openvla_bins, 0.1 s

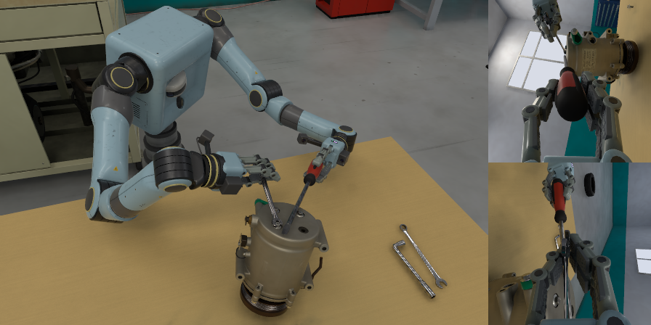R 59 24 856, 82 5 57, 45 -69 -57, 0. L 176 19 996, -50 37 -78, -16 85 51, 30. Camera 824, 1 -76 -65

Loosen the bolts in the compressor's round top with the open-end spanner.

127 126 129 128 127 127 0 128 128 128 128 128 128 2
